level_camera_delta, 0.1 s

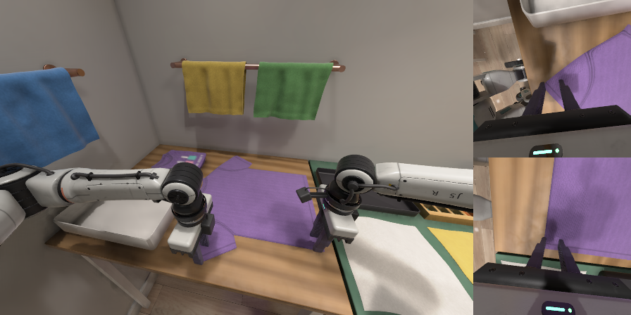R 233 464 241, 1 100 1, 19 -1 98, 32. L -97 464 212, 0 100 0, 19 0 98, 36. Base. Head 10 35. Camera 1259, 0 57 82, 100 0 0

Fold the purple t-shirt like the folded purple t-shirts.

R500503502499500500490 L500502502500500500490 B500500500 E501500
